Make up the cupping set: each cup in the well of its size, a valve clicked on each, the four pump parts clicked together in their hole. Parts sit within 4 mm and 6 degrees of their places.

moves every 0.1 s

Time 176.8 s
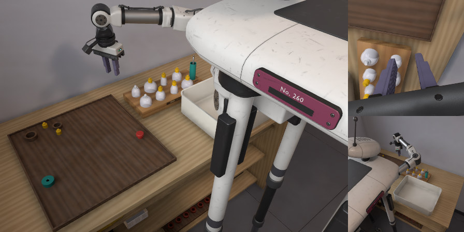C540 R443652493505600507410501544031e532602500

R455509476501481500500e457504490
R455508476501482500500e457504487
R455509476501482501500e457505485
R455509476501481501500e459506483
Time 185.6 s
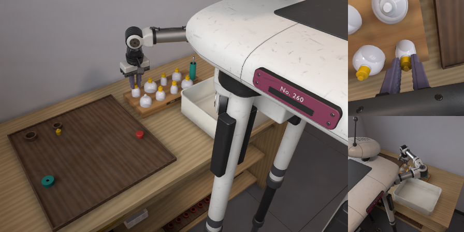C540 R465674504494599510417501444017e559616503

R500503500500500500510
hold
R500501500
hold
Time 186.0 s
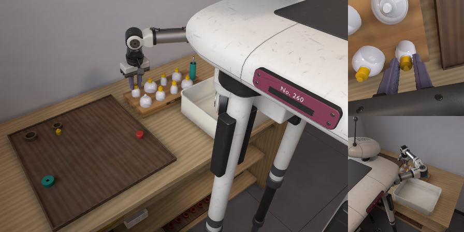C540 R465675504494599510417501444027e559616503

hold
hold
R500498500
R500491500e500491499
R499481499
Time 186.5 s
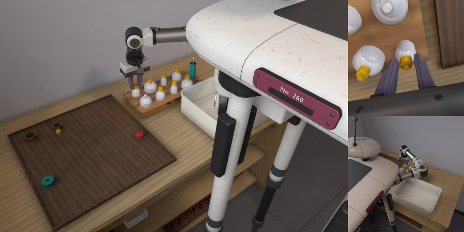C540 R465673504494599510417501444027e559614503

R494472494
R486468488499501499500
R474477479499502499500
R464489472499502499504e459491500
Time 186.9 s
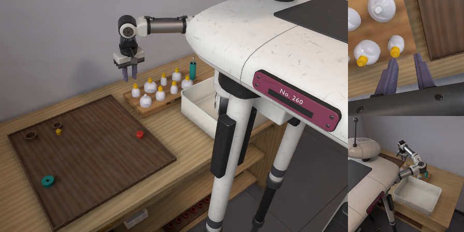C540 R459662499495599510417501445027e551609503

R460499468498502499500e454493498
R460505468498502499500
R460510468499502499500
R459511468499502499500e453505491
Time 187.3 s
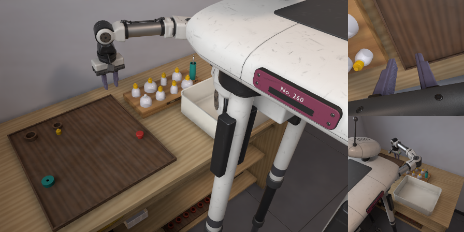C540 R441663485497600508415502447031e531608501

R460511468498502500500e454503488
R461511468498502500500
R460511468498502500500
R460511468
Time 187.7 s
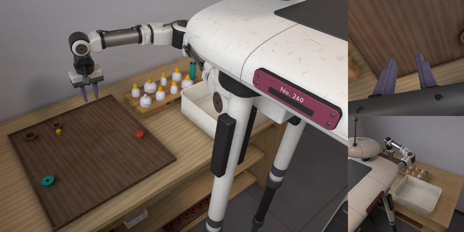C540 R424668471498600505413501450031e511611495

R460511468499502499500e457506477
R460512468498502499500e458504474
R461514469498502500500
R463517471499502500500
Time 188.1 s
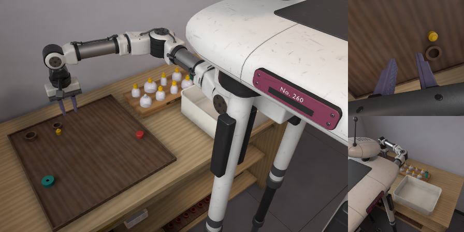C540 R406674457500600503412502452031e492614484

R470520477499502500500
R479522483
R489519492
R496514497499501500500e496505498
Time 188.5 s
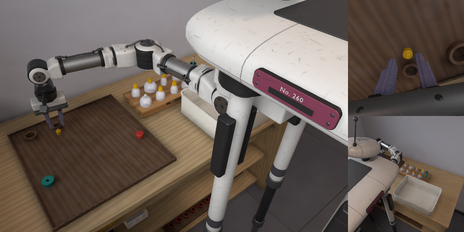C540 R397682449501600502411502454031e482620475

R499508500
hold
hold
hold
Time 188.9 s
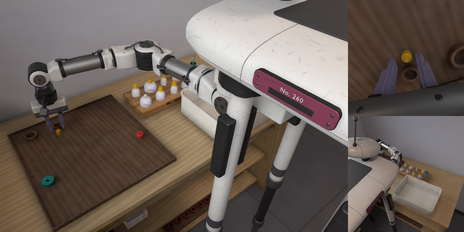C540 R396685449501600501411501455031e482621475

R500507501
R499514501
R499516501
R500513500
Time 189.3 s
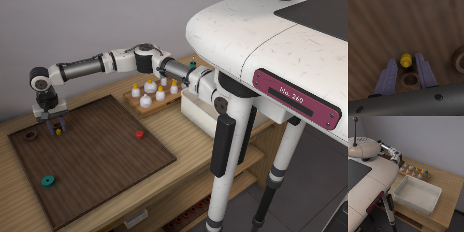C540 R396690450501600501411501455031e482623475

R500509500
R500505500
hold
R500501500
R500500500500500500477
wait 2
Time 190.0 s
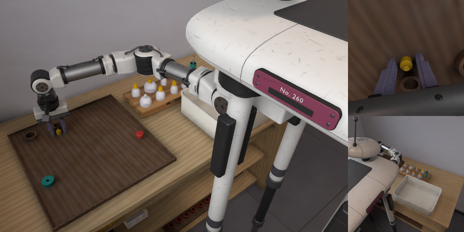C540 R396692450501600501411501455031e482625475

hold
hold
hold
hold
hold
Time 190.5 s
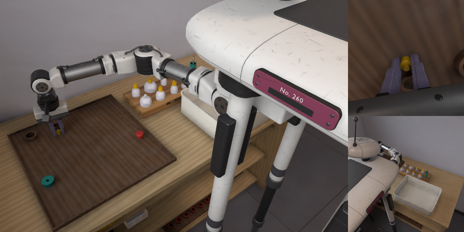C540 R396692450501600501411501455017e482625475

R502492501
R505482502
R515473507
R525469512e522479521
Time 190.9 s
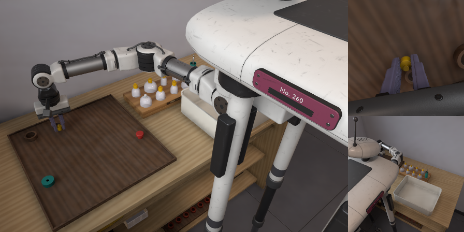C540 R399685451501600501411501455017e485622478

R535471517500499500500
R540477519
R543483521e540489527
R545485521e542490525
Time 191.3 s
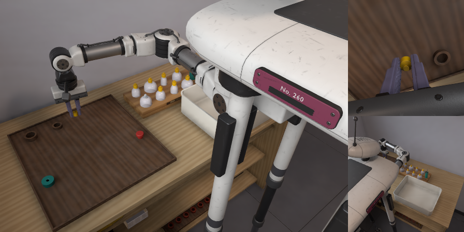C540 R416674459500600501411500454017e500615490

R546487521e545491523
R545489522
R545490522
R546489522e546494514
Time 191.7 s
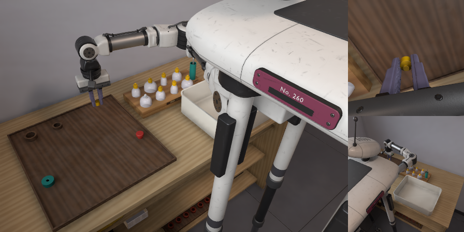C540 R435669468500600501411500454017e520612499

R546489522e547492511
R546489522e549496509
R545490522e549497506
R545490521e550497503
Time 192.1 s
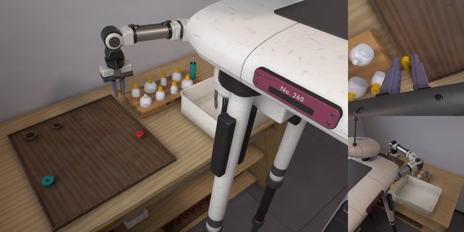C540 R455664478500600501411500454017e542610503

R545492521e549498500
R543496521e547502498
R535506517e539506497
R525514512e529508497
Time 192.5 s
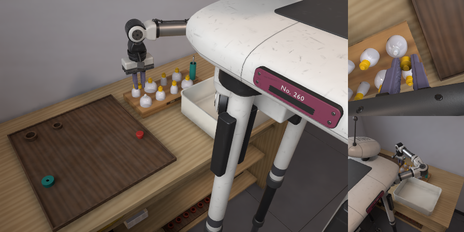C540 R473663486500600501411500454017e562611502

R513516507e514506498
R504513503e506507500
R500507500e500503500
Re499500500
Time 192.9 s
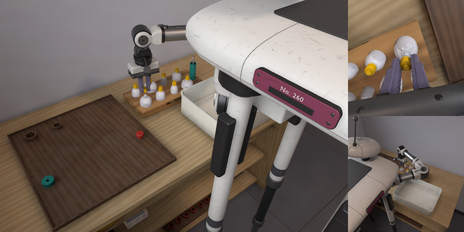C540 R477668488501600500411501454017e566613502

R500500500
hold
R500501500
R500505500
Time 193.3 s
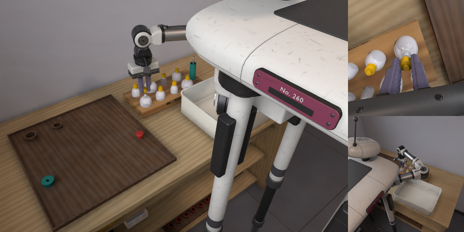C540 R477668488501600501411501454017e566613502

R500508499
R500509500
R500509500
R500508500
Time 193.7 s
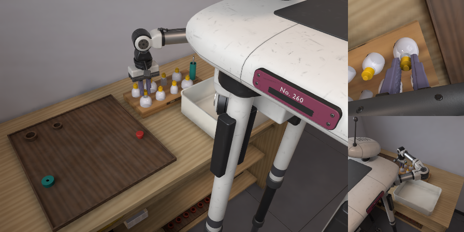C540 R477672488501600500411501454017e566615502

R500508500
R500509500
R500510500
R500512500
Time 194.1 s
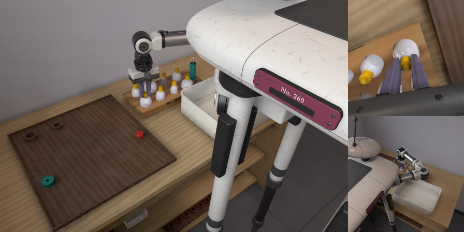C540 R477674488500600501411501454017e566617502

R500513500
R500510500
R500509500
R500505500
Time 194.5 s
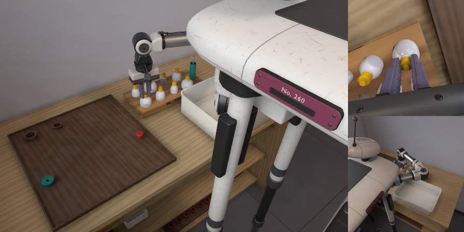C540 R477675488500600501411501454017e566617502

R500500500
R500497500
R500494500
hold
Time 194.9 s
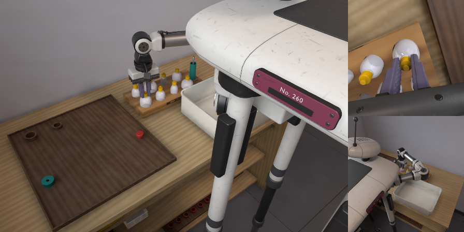C540 R477674488500600501411501454017e566617502

R500498500
hold
hold
hold
R500503500e502497500
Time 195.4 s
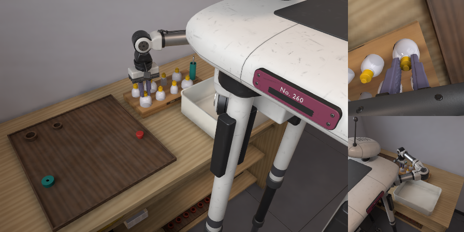C540 R477673488500600500411501454017e565617502

R500506500
R500505500
R500503500500500500510
hold
hold
